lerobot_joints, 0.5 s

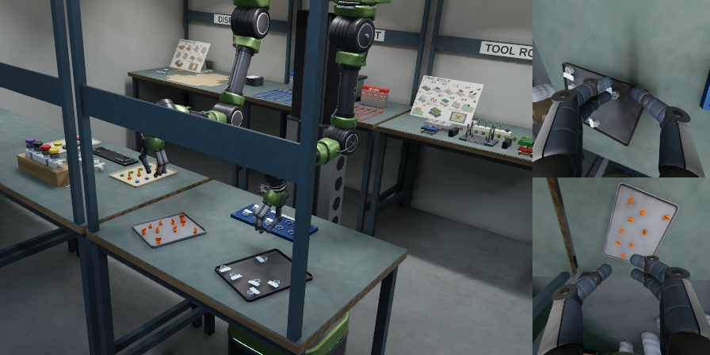R joints -4 16 94 -41 -104 -105, 563 -260 1049, 0 0 -100, -10 100 0, 26, tips 0 -22 145, 12 21 147, -12 21 147. L joints -11 -6 99 1 -111 -3, 433 146 911, 36 -11 -93, -90 20 -37, 26, tips 0 22 145, 12 -21 146, -12 -21 147. Torso joints 800. Base. Camera 1707 1076 1727, -75 -55 -37, -60 80 4
{"right_j1.pos": -3.7, "right_j2.pos": 16.2, "right_j3.pos": 93.7, "right_j4.pos": -41.4, "right_j5.pos": -104.0, "right_j6.pos": -104.5, "right_grip.pos": 20, "right_thumb_x.pos": 0.0, "right_thumb_y.pos": -22.1, "right_thumb_z.pos": 145.2, "right_index_x.pos": 11.5, "right_index_y.pos": 20.7, "right_index_z.pos": 146.8, "right_middle_x.pos": -11.5, "right_middle_y.pos": 20.7, "right_middle_z.pos": 146.8, "left_j1.pos": -10.7, "left_j2.pos": -6.1, "left_j3.pos": 99.1, "left_j4.pos": 0.9, "left_j5.pos": -110.9, "left_j6.pos": -2.7, "left_grip.pos": 21, "left_thumb_x.pos": 0.0, "left_thumb_y.pos": 22.4, "left_thumb_z.pos": 145.3, "left_index_x.pos": 11.5, "left_index_y.pos": -20.9, "left_index_z.pos": 146.5, "left_middle_x.pos": -11.5, "left_middle_y.pos": -21.0, "left_middle_z.pos": 147.0, "t1.pos": 799.7, "forward.pos": 0.0, "left.pos": 0.0, "turn_left.pos": 0.0}

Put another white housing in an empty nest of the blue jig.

{"right_j1.pos": -3.8, "right_j2.pos": 16.1, "right_j3.pos": 93.9, "right_j4.pos": -41.4, "right_j5.pos": -104.0, "right_j6.pos": -104.5, "right_grip.pos": 21, "right_thumb_x.pos": 0.0, "right_thumb_y.pos": -22.3, "right_thumb_z.pos": 145.2, "right_index_x.pos": 11.5, "right_index_y.pos": 21.1, "right_index_z.pos": 146.9, "right_middle_x.pos": -11.5, "right_middle_y.pos": 21.1, "right_middle_z.pos": 146.9, "left_j1.pos": -5.8, "left_j2.pos": 14.9, "left_j3.pos": 71.1, "left_j4.pos": -35.1, "left_j5.pos": -93.6, "left_j6.pos": -71.4, "left_grip.pos": 21, "left_thumb_x.pos": 0.0, "left_thumb_y.pos": 22.4, "left_thumb_z.pos": 145.4, "left_index_x.pos": 11.5, "left_index_y.pos": -20.6, "left_index_z.pos": 146.5, "left_middle_x.pos": -11.5, "left_middle_y.pos": -21.6, "left_middle_z.pos": 146.9, "t1.pos": 799.7, "forward.pos": 0.1, "left.pos": 0.0, "turn_left.pos": 0.0}
